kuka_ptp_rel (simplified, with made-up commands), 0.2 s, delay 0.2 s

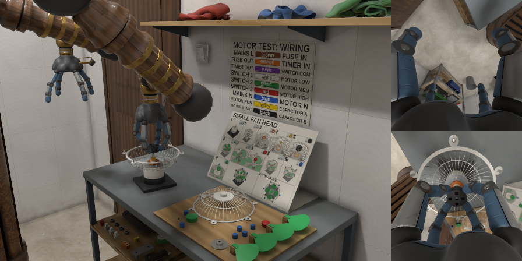R joints 14 49 -79 89 48 -97 138, 611 87 163, 0 0 -100, 35 -94 0, 46, tips 0 -32 178, 33 0 178, 0 33 178, -34 1 178. L joints -18 70 87 106 -71 -98 3, 561 562 324, 0 0 -100, 0 -100 0, 195, tips 0 110 179, 110 0 179, 0 -110 179, -110 0 179. Torso joints 535. Base. Camera -330 -930 634, 73 62 -28, 64 -77 -1

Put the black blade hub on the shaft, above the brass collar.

R: PTP_REL {A1 -0.13, A2 -0.24, A3 -0.05, A4 -0.47, A5 -0.28, A6 0.39, A7 -0.21}
R: GRIP(31.1)
